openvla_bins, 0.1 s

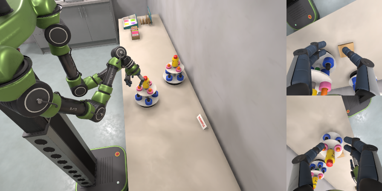R -53 -73 1101, 7 68 73, -97 -13 22, 49, tips 0 -34 145, 12 32 146, -12 32 146. L -99 -136 1383, 7 68 73, 36 -70 61, 41, tips 0 30 146, 12 -29 147, -12 -28 146. Base. Camera 1044, -7 -68 -73

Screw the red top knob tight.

done
